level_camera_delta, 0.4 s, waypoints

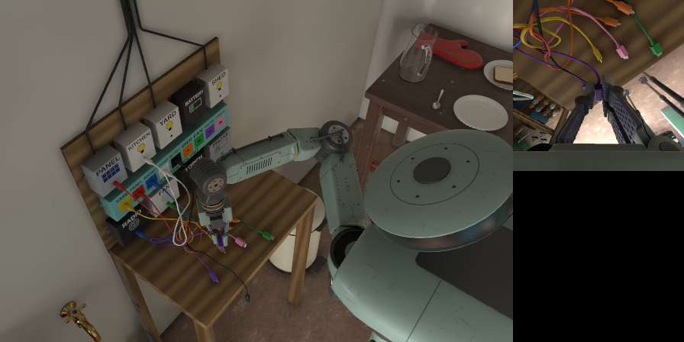R -104 1127 712, 5 100 -6, 98 -4 20, 11. Base. Camera 1250, 0 77 64, 100 0 0

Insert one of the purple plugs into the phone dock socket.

R526486555494586492489 B500500500
